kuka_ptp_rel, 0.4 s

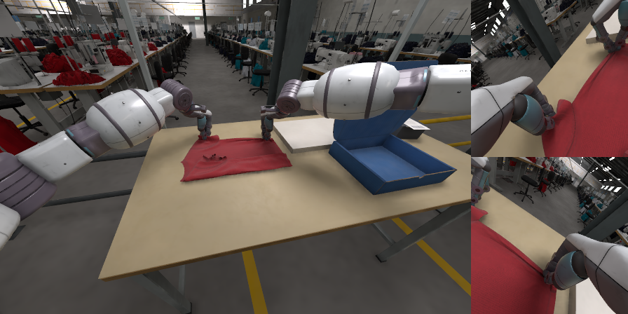R joints -37 128 63 96 69 -51 55, 871 -294 26, -1 0 -100, 100 0 -1, 0, tips 20 51 153, 29 62 155, 7 60 155. L joints 113 26 -73 79 64 -65 22, 926 -6 33, -1 0 -100, -86 51 1, 0, tips 19 -48 153, 30 -64 155, 5 -64 154. Torso joints 292. Base. Camera 259 -17 431, 76 -15 -63, -20 -98 0

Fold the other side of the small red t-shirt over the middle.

R: PTP_REL {A1 0.84, A2 -0.89, A3 -0.12, A4 1.92, A5 -2.19, A6 -0.13, A7 1.77}
L: PTP_REL {A1 0.52, A2 1.14, A3 0.35, A4 3.36, A5 -1.59, A6 -0.75, A7 2.04}
